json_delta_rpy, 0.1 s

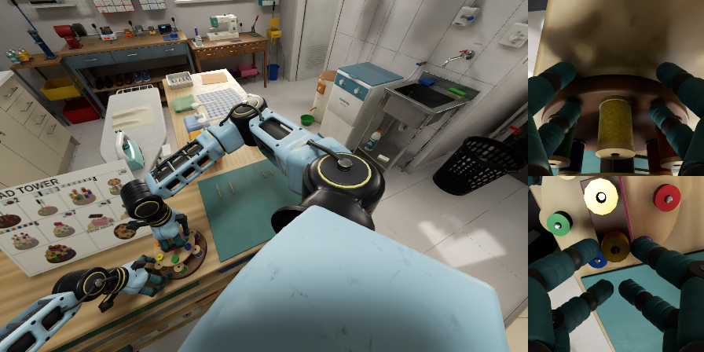R 423 -110 135, -1 0 -100, 65 -76 0, 22, tips 18 -20 131, 19 19 131, -19 10 129, -19 -10 129. L 457 6 26, -4 -35 -94, 99 -10 0, 60, tips 19 38 131, 19 -38 131, -19 -38 131, -19 37 131. Base. Head -60 50. Camera 91 -66 684, 32 -55 -77, -86 -51 0

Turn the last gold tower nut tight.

{"right": {"position": {"x": 3.7, "y": -1.1, "z": -0.3}, "rotation": {"roll": 0.0, "pitch": 0.0, "yaw": 12.2}, "grip": 0.21, "middle": {"middle_x": 0.0, "middle_y": 3.2, "middle_z": 1.0}, "ring": {"ring_x": 0.0, "ring_y": -2.5, "ring_z": 1.0}}, "left": {"grip": 0.54}}
